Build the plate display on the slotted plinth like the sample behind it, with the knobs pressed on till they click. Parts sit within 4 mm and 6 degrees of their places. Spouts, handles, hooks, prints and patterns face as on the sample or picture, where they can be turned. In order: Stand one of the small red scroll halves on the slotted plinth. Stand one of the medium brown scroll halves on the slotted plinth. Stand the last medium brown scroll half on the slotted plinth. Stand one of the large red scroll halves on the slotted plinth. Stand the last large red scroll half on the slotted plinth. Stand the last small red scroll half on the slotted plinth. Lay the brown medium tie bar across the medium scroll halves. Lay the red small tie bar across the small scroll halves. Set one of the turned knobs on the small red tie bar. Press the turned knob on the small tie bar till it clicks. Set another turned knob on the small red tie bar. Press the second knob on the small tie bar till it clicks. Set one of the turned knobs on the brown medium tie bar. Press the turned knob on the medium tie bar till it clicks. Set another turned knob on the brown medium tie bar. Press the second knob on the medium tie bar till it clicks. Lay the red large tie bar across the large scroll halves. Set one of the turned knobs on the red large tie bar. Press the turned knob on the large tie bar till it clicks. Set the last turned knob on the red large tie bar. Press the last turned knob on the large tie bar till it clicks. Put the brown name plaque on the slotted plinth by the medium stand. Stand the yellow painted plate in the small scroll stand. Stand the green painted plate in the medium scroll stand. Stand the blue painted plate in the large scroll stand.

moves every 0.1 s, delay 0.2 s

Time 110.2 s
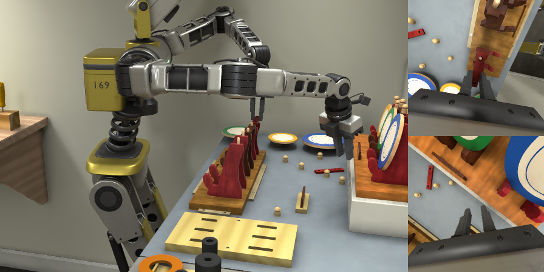C518 R597623585525595518558500419023e518561544 L543621667500600500403500524017e516544730

hold
hold
L500502501500500500512
hold
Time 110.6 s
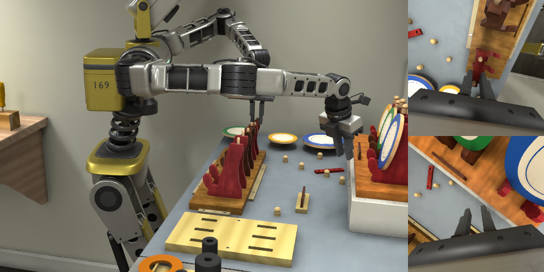C518 R597623585525595518558500419023e518561544 L543624667500600500403500525017e516545730

hold
hold
L500493500
L500483500
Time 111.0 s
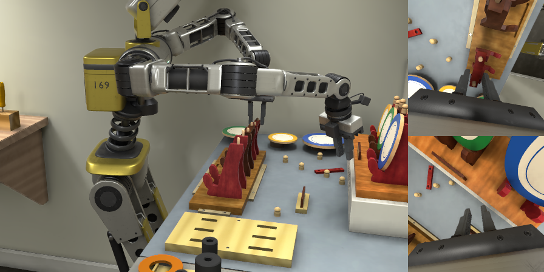C518 R597623585525595518558500419023e518561544 L543624667500600500403500525029e516545730

L503478500500500500506
L508479500
L518489499
L530504499e509502488
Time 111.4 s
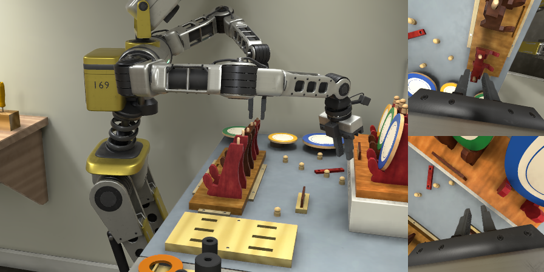C518 R597623585525595518558500419023e518561544 L543619667500600500403500525034e515543730

L537518500
L538527501
L534535501500500499500
L528542501
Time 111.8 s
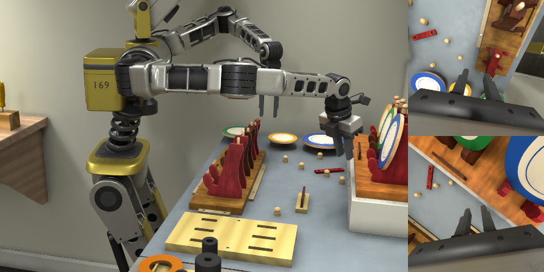C518 R597623585525595518558500419023e518561544 L554619667499600500403499525035e518544726

L520545500
L513545500
L508538499
L504527500
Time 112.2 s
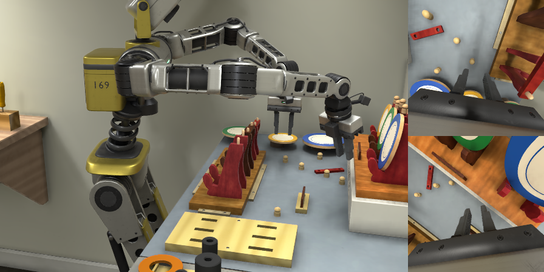C518 R597623585525595518558500419023e518561544 L567636667500600500403500525035e524554719

L501516500
L500509500
L500505500
hold
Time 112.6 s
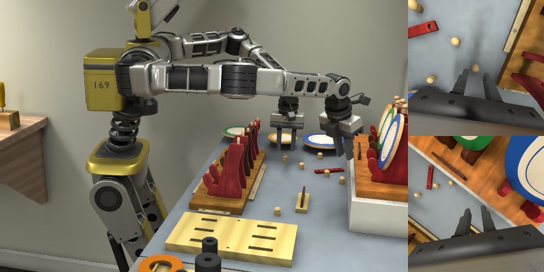C518 R597623585525595518558500419023e518561544 L569648667500600500403500525035e527562717

hold
L500500500
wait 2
L501508499
L501516498
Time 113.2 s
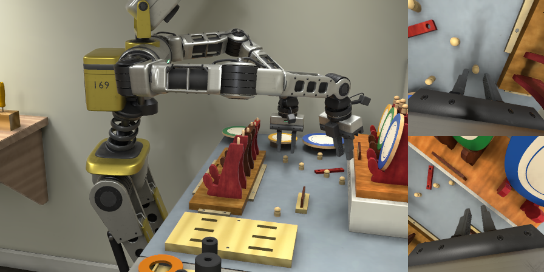C518 R597623585525595518558500419023e518561544 L569650667500600500403500525035e527562716

L500519498
L500517499
L500510500
L500504500
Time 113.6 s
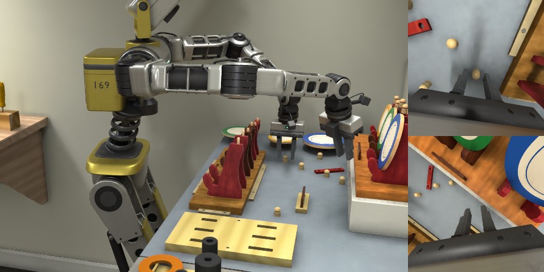C518 R597623585525595518558500419023e518561544 L569656666500600500403500525035e527566715

hold
L500500500500500500466
hold
hold
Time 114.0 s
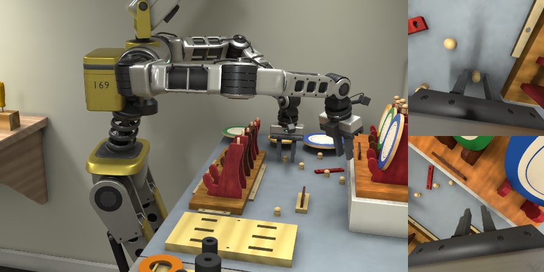C518 R597623585525595518558500419023e518561544 L569658666500600500403500525035e528567714

hold
R500501501500500500512 L500498500
R500505510 L500489500
R499510521 L499477500e498482504
